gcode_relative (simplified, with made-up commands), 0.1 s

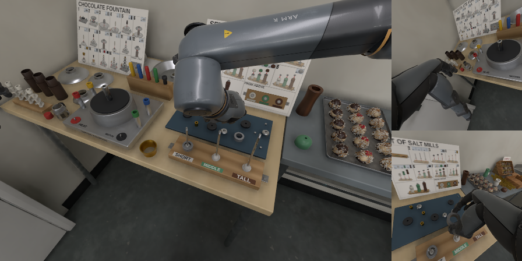R 486 -56 1044, 36 19 -91, 37 -93 -5, 18, tips 16 21 124, 25 66 125, 6 45 64, -14 43 57. L 443 453 1107, 1 1 -100, -88 -47 -1, 96, tips 17 13 122, 29 -106 123, 6 -107 125, -18 -107 121. Base. Head 0 49. Camera 128 1 1391, 66 0 -75, 0 -100 0

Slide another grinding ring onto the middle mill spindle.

T1 G91 G1 X-8.1 Y-2.7 Z-1.9 A0.1 B0.0 C-0.4 S2.9
